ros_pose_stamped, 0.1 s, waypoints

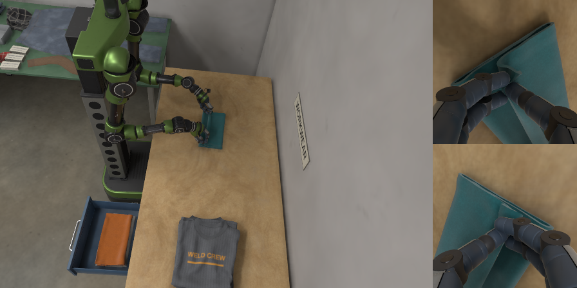R 488 -144 843, 46 -3 -89, -81 -42 -41, 0, tips 0 -5 145, 12 -2 144, -12 6 146. L 510 87 845, 42 -20 -88, 69 -56 46, 0, tips 0 9 146, 12 -4 146, -12 -3 146. Base. Camera 383 -1261 2432, 9 56 -82, 99 -1 10
right_pose: {position: {x: 0.4875, y: -0.1440, z: 0.8430}, orientation: {x: -0.816, y: 0.527, z: -0.209, w: 0.115}}
right_gripper: {position: 0.0000}
right_thumb: {thumb_x: 0.0000, thumb_y: -0.0050, thumb_z: 0.1448}
right_index: {index_x: 0.0115, index_y: -0.0017, index_z: 0.1438}
right_middle: {middle_x: -0.0115, middle_y: 0.0064, middle_z: 0.1462}
left_pose: {position: {x: 0.5101, y: 0.0867, z: 0.8447}, orientation: {x: 0.870, y: 0.430, z: 0.150, w: 0.188}}
left_gripper: {position: 0.0000}
left_thumb: {thumb_x: 0.0000, thumb_y: 0.0088, thumb_z: 0.1458}
left_index: {index_x: 0.0115, index_y: -0.0037, index_z: 0.1463}
left_middle: {middle_x: -0.0115, middle_y: -0.0031, middle_z: 0.1465}
base: {forward: 0.0000, left: 0.0000, turn_left: 0.000}

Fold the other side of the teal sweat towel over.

right_pose: {position: {x: 0.4809, y: -0.1434, z: 0.8380}, orientation: {x: -0.816, y: 0.527, z: -0.210, w: 0.116}}
right_thumb: {thumb_x: 0.0000, thumb_y: 0.0214, thumb_z: 0.1277}
right_index: {index_x: 0.0115, index_y: -0.0157, index_z: 0.1352}
right_middle: {middle_x: -0.0115, middle_y: -0.0165, middle_z: 0.1343}
left_pose: {position: {x: 0.5039, y: 0.0869, z: 0.8398}, orientation: {x: 0.870, y: 0.428, z: 0.151, w: 0.191}}
left_thumb: {thumb_x: 0.0000, thumb_y: -0.0209, thumb_z: 0.1274}
left_index: {index_x: 0.0115, index_y: 0.0170, index_z: 0.1346}
left_middle: {middle_x: -0.0115, middle_y: 0.0187, middle_z: 0.1338}
base: {forward: 0.0005, left: 0.0004, turn_left: 0.000}
